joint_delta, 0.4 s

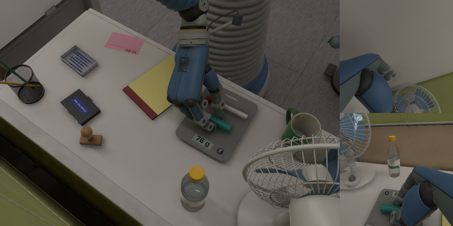R joints 94 36 37 116 13 64 -2, 657 -238 44, 36 40 -85, 71 -71 -3, 7, tips 26 51 198, 29 96 200, 11 72 102, -19 69 91. L joints 106 7 19 116 -13 88 81, 725 69 289, 63 -77 4, -76 -61 23, 154, tips 27 17 196, 37 -167 199, 7 -168 200, -22 -169 194. Torso joints 330. Camera 1070 -413 826, -50 6 -86, 17 99 -3

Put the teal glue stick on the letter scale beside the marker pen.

R500500500499500499500505t500495500i499504500m500500500r500499500 Lt500500500r500500500
